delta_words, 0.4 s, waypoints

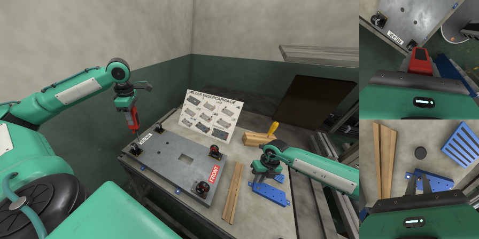R 400 607 302, 0 99 -11, 100 0 -3, 17. L -210 318 431, -1 100 1, -1 1 -100, 42. Base. Camera 645, 0 60 80, 100 0 0

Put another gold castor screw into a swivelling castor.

R down 1 tipaway 0 close 17 L up 1 close 10 B500500500
